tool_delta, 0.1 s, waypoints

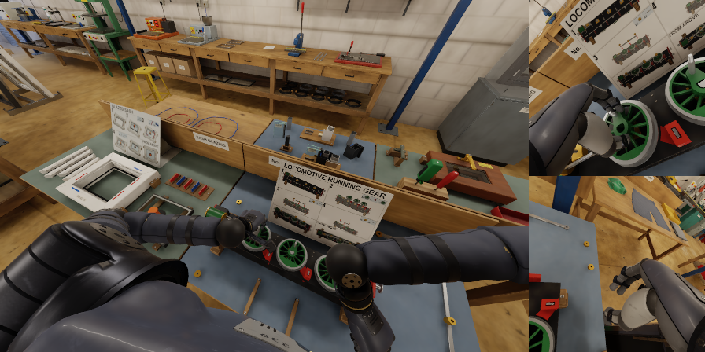R 221 542 17, 0 100 0, 55 0 -83, 28, tips 14 25 124, 24 68 126, 6 68 125, -10 41 66, -21 39 60. L -26 615 280, 0 100 0, -41 0 -91, 37, tips 15 -21 124, 24 -71 125, 6 -75 125, -10 -43 56, -22 -42 51. Base. Camera 770, 0 74 67, 100 0 0

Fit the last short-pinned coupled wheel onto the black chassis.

R521513509500500542504t501498500i500502500m500502500r500501498l500500500 L500501510500500500485t504463487i497518495m500522492r500501500l501500500 B500500499
